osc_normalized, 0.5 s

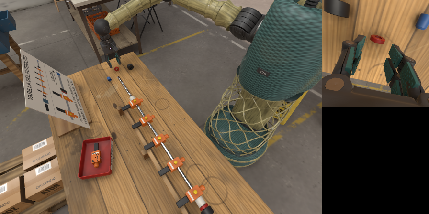R 643 -735 58, -1 0 -100, 98 -19 -1, 48. Base. Camera 983 158 734, -38 -48 -79, -75 66 -4

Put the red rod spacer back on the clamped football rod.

[-0.009, -0.017, -0.175, 0.000, 0.000, 0.000, 0.13, 0.000, 0.000, 0.000]
